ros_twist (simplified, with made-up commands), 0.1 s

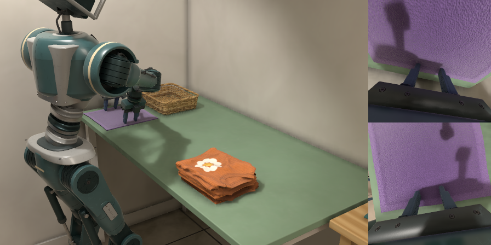R 460 224 818, 6 37 -93, 98 -18 -1, 47. L 508 445 818, 7 37 -93, -98 19 0, 46. Base. Camera -793 -1355 1579, 67 65 -36, 69 -72 -1

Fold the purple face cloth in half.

right_twist: {linear: {x: -0.006, y: -0.001, z: 0.000}, angular: {x: 0.02, y: -0.01, z: 0.01}}
right_gripper: {position: 0.037}
left_twist: {linear: {x: 0.000, y: 0.000, z: 0.000}, angular: {x: 0.00, y: -0.03, z: 0.00}}
left_gripper: {position: 0.036}
cmd_vel: {linear: {x: 0.000, y: 0.000}, angular: {z: 0.00}}
